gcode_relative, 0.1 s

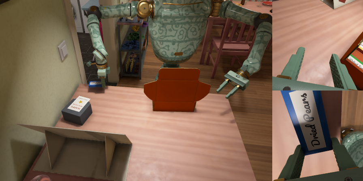R 322 -523 60, 2 -1 -100, -100 5 -2, 49. L 625 110 174, 40 -77 -51, -89 -46 -1, 46. Base. Camera 1371 -395 826, -78 6 -63, 8 100 -1

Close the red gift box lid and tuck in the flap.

T1 G91 G1 X7.8 Y15.6 Z4.8 A-0.2 B-0.4 C4.2 S46.0
